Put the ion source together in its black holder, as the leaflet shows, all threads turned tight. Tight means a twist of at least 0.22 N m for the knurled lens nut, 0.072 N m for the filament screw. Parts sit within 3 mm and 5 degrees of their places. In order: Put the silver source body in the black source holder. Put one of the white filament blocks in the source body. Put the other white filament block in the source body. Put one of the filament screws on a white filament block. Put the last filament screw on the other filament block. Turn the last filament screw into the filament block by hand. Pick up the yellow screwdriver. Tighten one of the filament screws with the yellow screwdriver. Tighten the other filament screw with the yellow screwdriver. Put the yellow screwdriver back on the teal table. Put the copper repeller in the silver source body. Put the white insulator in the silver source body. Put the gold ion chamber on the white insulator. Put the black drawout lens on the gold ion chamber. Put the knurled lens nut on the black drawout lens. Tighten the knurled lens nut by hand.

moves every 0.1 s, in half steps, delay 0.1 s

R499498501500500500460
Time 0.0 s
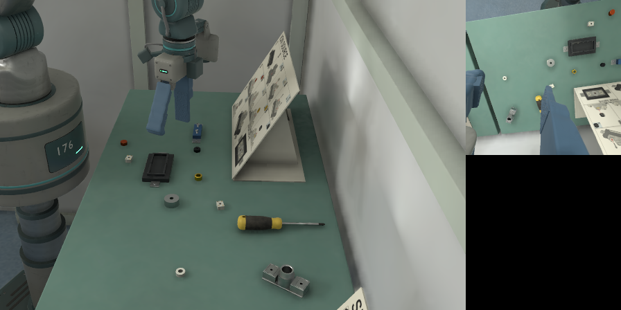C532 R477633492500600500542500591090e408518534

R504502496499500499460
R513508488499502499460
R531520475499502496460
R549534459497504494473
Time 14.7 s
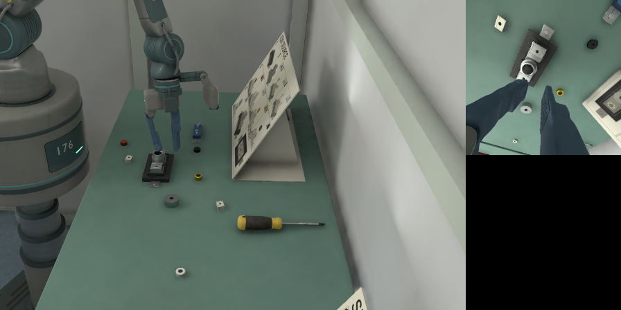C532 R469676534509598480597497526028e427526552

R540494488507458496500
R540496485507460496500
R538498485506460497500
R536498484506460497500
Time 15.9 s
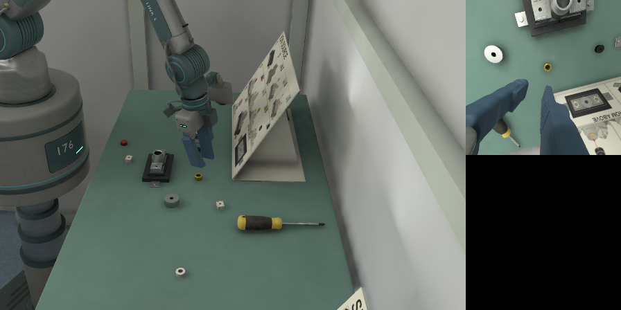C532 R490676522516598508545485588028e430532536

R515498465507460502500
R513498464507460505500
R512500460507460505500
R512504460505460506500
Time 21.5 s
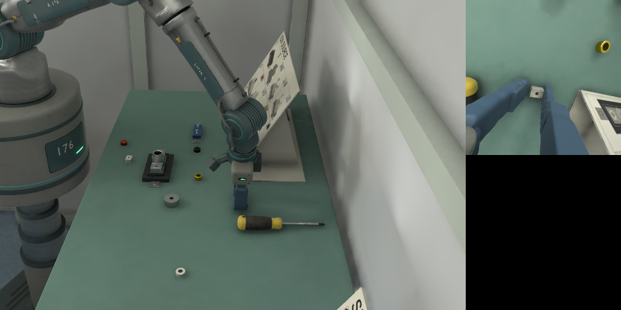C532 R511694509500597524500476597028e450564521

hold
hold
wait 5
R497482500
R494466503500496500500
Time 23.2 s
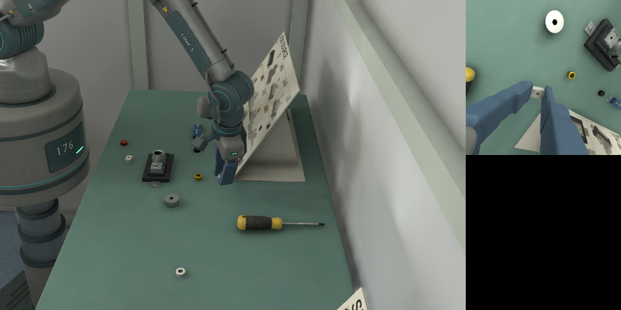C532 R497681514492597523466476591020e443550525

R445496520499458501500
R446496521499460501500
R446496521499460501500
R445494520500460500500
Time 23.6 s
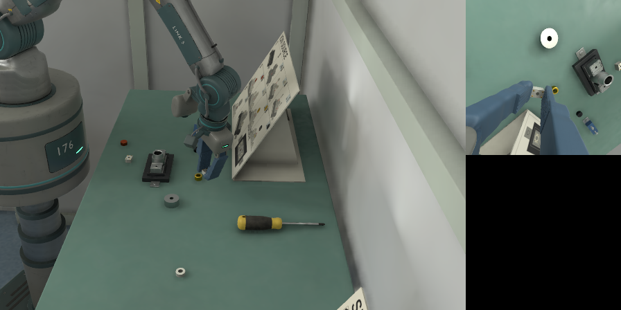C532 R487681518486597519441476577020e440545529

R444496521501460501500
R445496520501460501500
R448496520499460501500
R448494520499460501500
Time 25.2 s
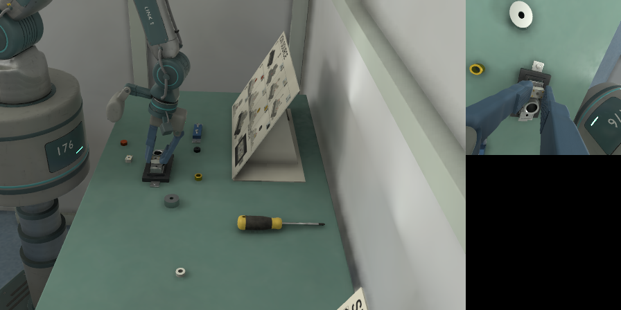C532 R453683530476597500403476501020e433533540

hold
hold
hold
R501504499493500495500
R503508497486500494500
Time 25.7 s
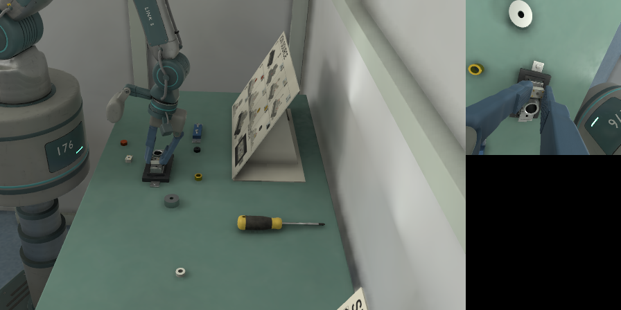C532 R453683530476597500403476501020e433533540

R501510499485500492500
R500506500489500494500
R499504501
hold
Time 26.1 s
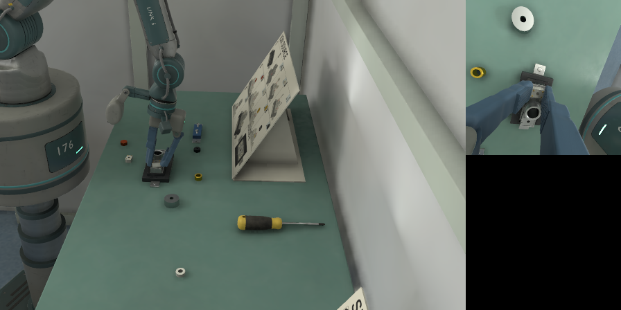C532 R454685530480598491402481503020e434533543

R496500501
R494500503
R493500504
R493500504501500501500
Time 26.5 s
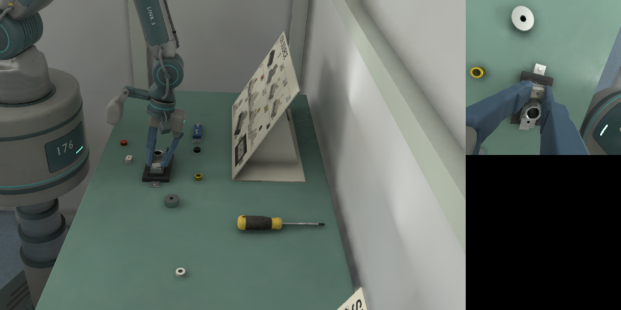C532 R453686530481598491402481503020e434534543

R494500503505500506500
R496498501511500509500
R497500500515500511500
R499500499514500509500
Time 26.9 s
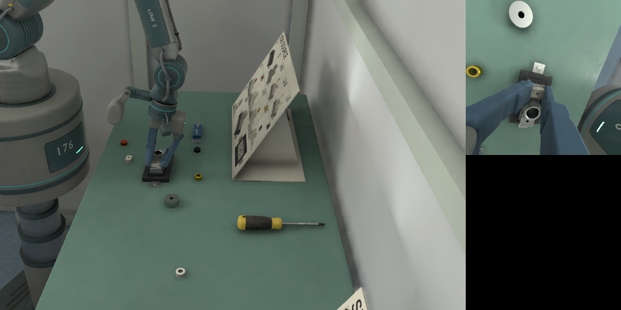C532 R453686530476597496403476502020e435534542

hold
R501498499
hold
hold
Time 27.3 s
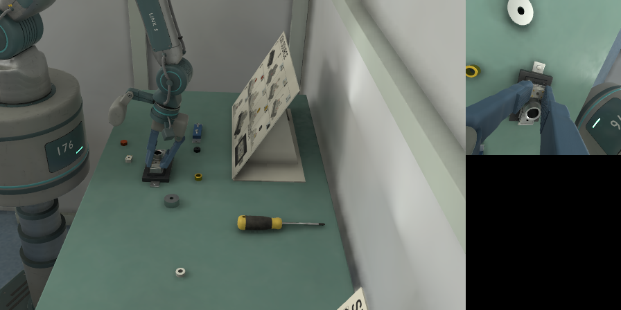C532 R453686530473596500404473501020e436536540

hold
R499498499501500499510
R499498499501500499507
R497498500500500500500
hold
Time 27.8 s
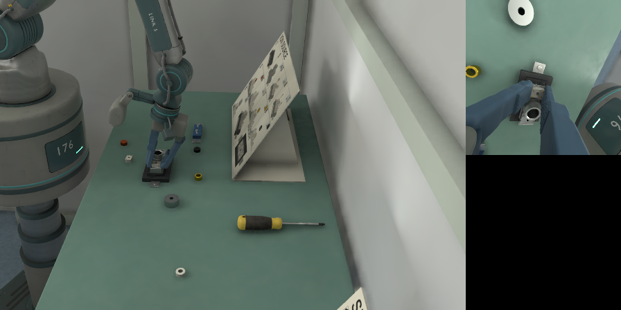C532 R453686530474596501404474500021e435536539

hold
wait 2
R496496498
R494496500
hold
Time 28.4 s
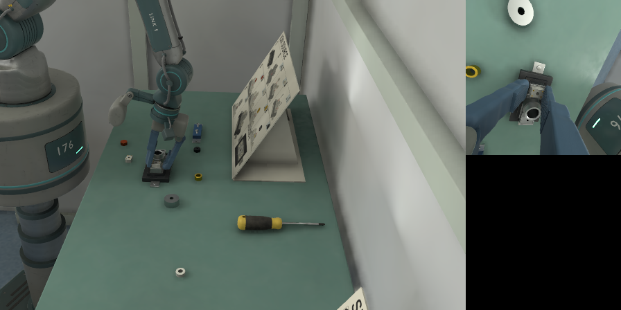C532 R453686530473596501404473500027e435536540

hold
hold
R497484500500502500500
R494468500499506499500
R483460502497518500500
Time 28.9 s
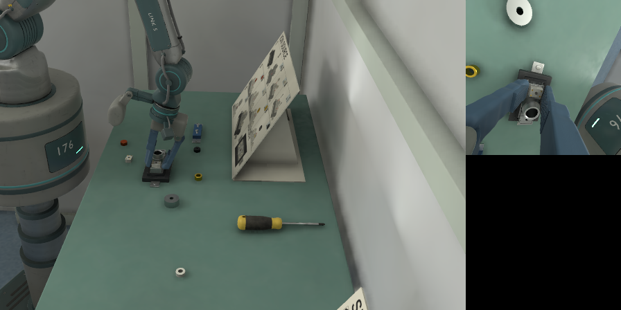C532 R453685530473596501404473501027e435535540

R470464503496530501500
R467474502494536500500
R464484502494540500500
R464492502494540503500
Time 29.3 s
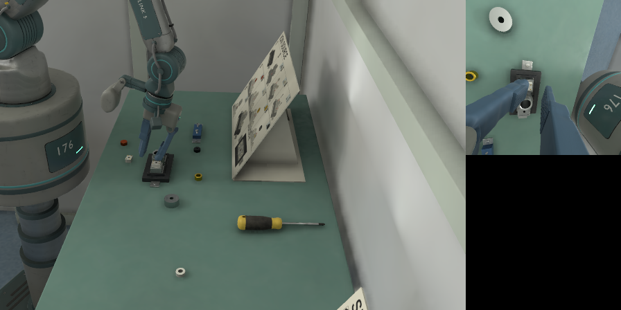C532 R448678530474597503405474519027e428529540

R464494502494540503500
R466496504494540503500
R466498507494542503500
R468498510494542503500
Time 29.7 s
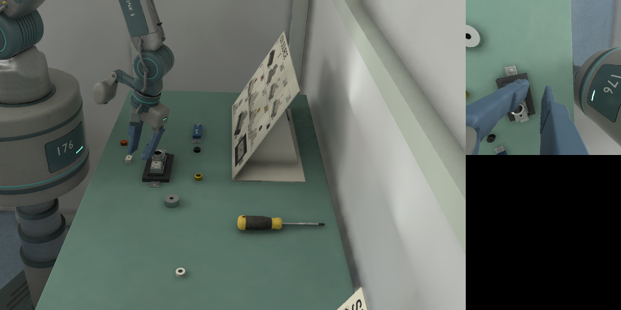C532 R442677531474596506415474546027e425527539

R474498513494540503500
R475498517496540504500
R479498519496540504500
R482498522497540505500
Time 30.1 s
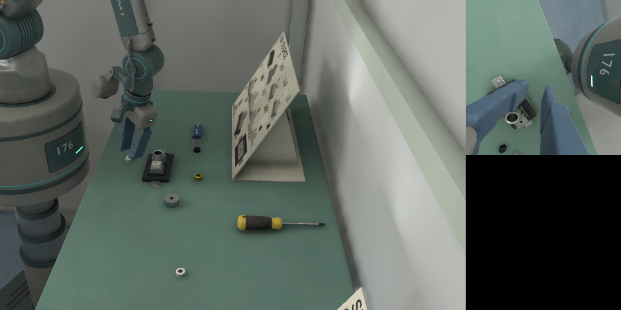C532 R436677533475596509432475569027e423526538

R484498525497540505500
R486498529497540505500
R487498530496540504500
R491498532497540505500
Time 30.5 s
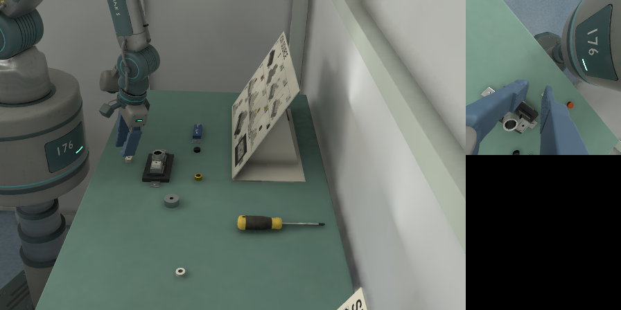C532 R433677538474596514456475586027e422525539

R494500535498540504500
R495506537500540506500
R494512538500540506500
R495526534500540506500
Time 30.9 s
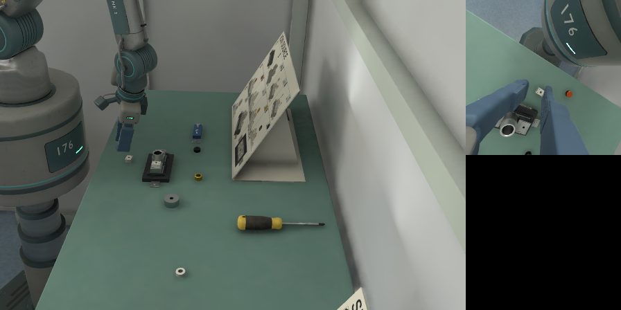C532 R432678545475595519483477596027e423525541

R495538531498536504500
R496540520500524503500
R497532511501512501500
R497520503
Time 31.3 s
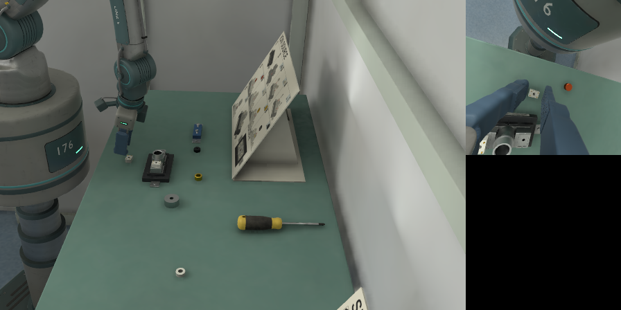C532 R431685551477594524507477597027e430531541

R499510501
hold
R497500500
hold
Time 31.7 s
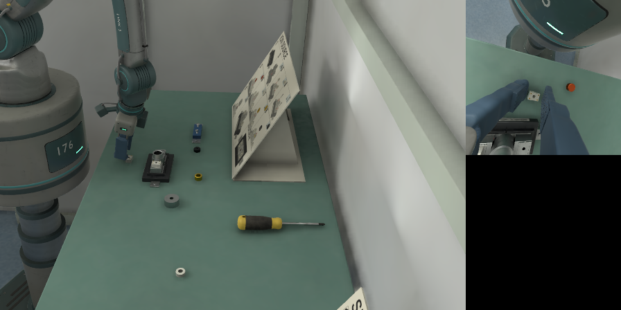C532 R431688552477594525509477597027e433533539

hold
hold
R500508503
R500518506
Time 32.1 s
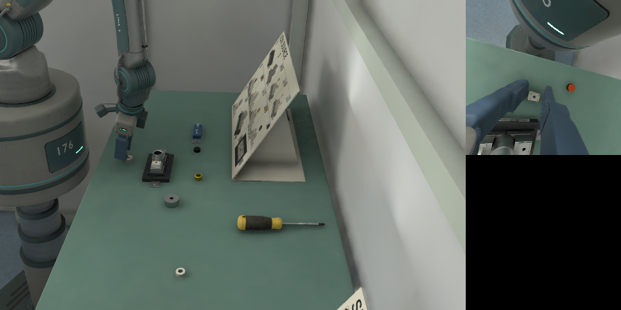C532 R431688551477594525509477597027e433534539

R500522506
R500520503
R500512500
R499506499
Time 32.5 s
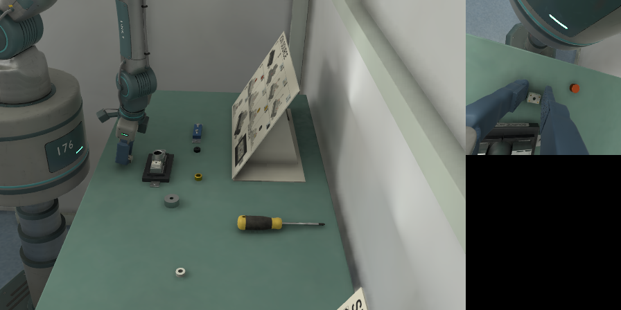C532 R431693552477594525509477597027e437537539

hold
R497500500
hold
R497498500500500500484
hold
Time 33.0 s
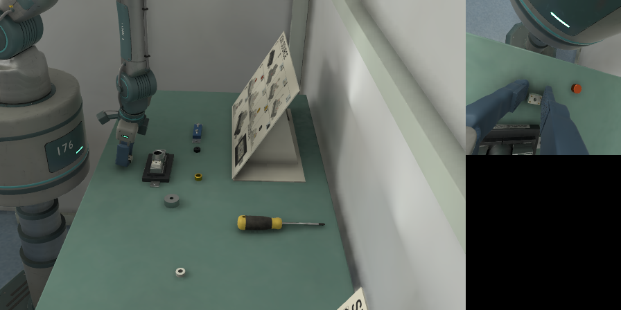C532 R431693552477594525509477597027e438538539

hold
hold
hold
hold
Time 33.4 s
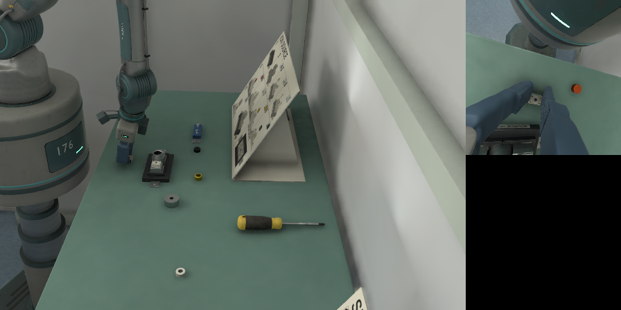C532 R431693552477594525509477597020e438538539

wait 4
R499486501
R500470503499502499500
R507450507499512499500
R512440513500522500500
R520450517501532501500
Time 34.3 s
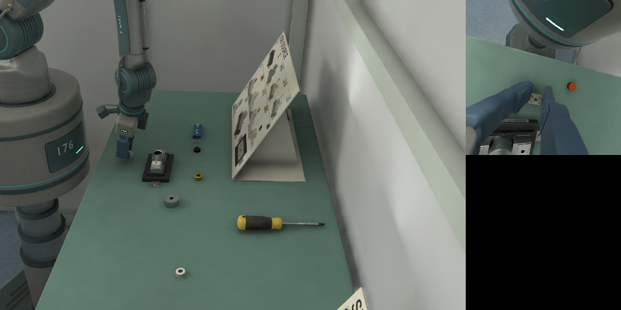C532 R432688553478594525512477597020e433533540

R524466521501536501500
R526482523501538499500
R526490523501540499500
R523494520501540499500
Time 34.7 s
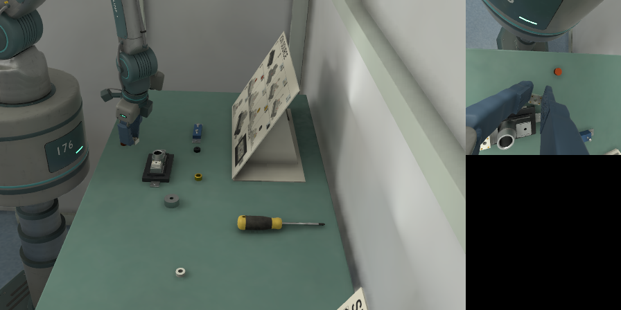C532 R437681557484594529534477591020e427527543

R523494517500538500500
R523494514499538499500
R523496511500538497500
R524496506501538499500
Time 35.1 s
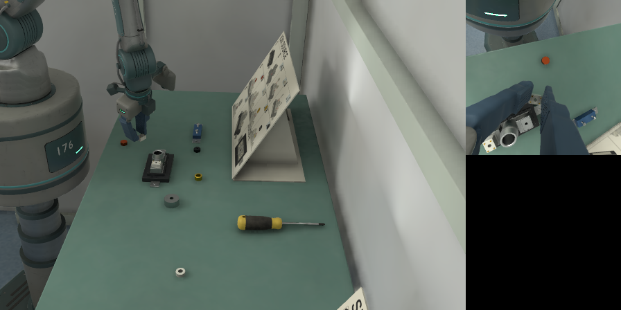C532 R442680560493594532558478578020e426527544

R524496500501538499500
R524496494500540500500
R522496491500540500500
R522496488499538499500
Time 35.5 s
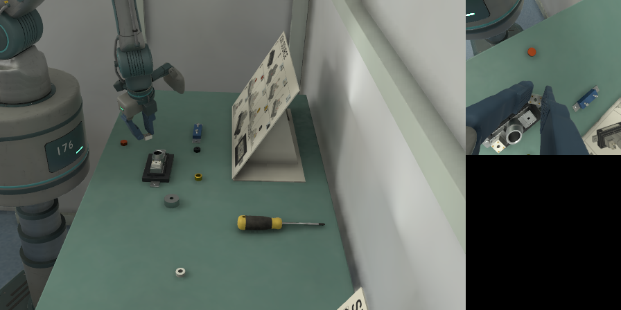C532 R447680561502594533577477559020e425526544

R522494486499538499500
R521494481500538500500
R520496477500538500500
R521498476499538499500
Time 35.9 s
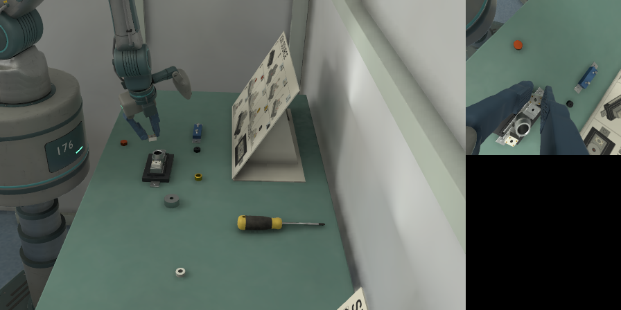C532 R452679558511594531590478536020e424526543

R521500476499538499500
R520502477499538499500
R517506477499534499500
R512508484500524500500
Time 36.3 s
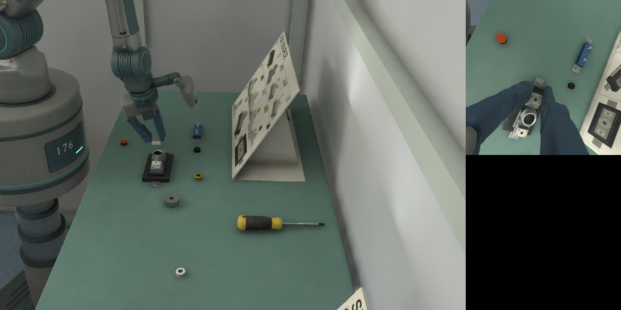C532 R457679553519594527597477511020e424526541

R506508492500514500500
R502506496
R499504499499502499500
R500502500
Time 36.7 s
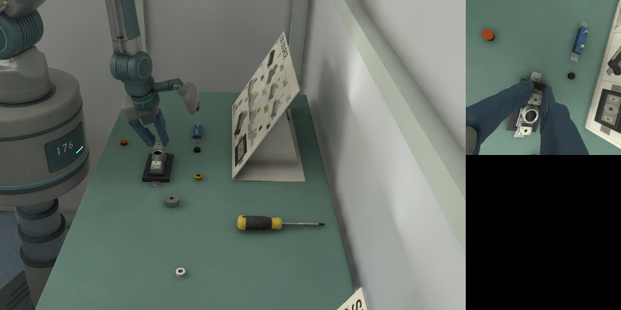C532 R459681550522594525597478499020e426528540

R499500501500502500500
hold
hold
hold
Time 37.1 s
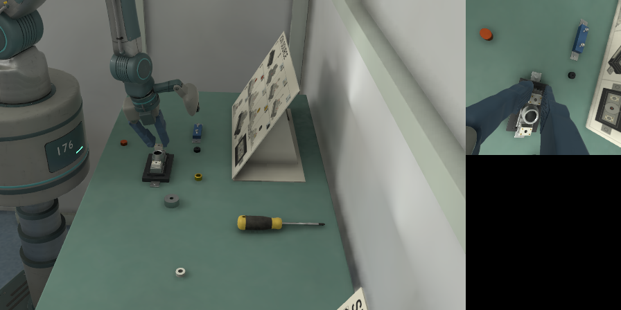C532 R459682550522594524597477498020e427528540

hold
R500504503507500505500
R500510506512500508500
R500512503512500508500
R499506501510500505500
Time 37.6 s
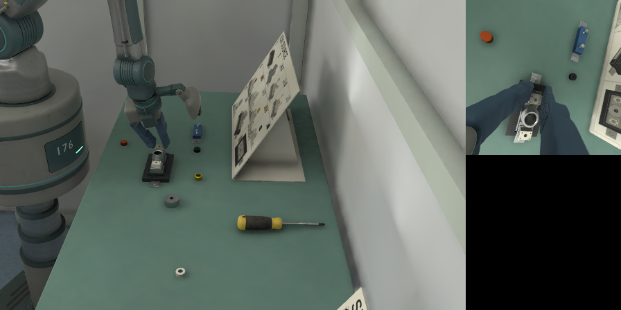C532 R459683551519594529598481497020e428530539

R497502500
R497502500
R499500499500500500500
R501500499
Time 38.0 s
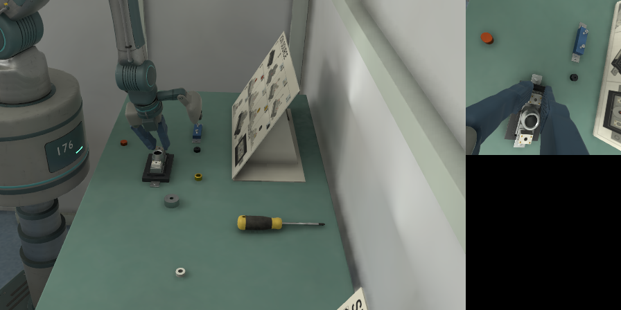C532 R459684551518593532598483497020e430531537

R503500497
R503500497
R501500499493500495500
R501500499488500489500
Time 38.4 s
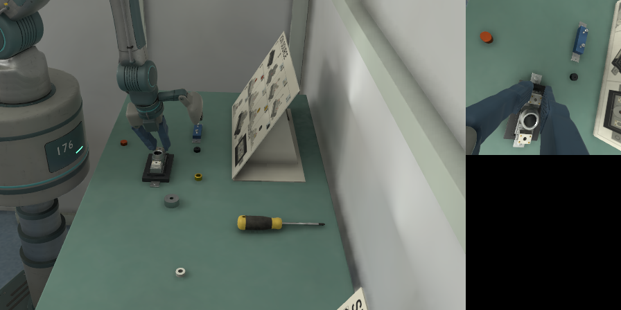C532 R460684551517593532598483497020e430532536

R500500500485500489500
R496500501488500492500
R496500501492500494500
R497500503
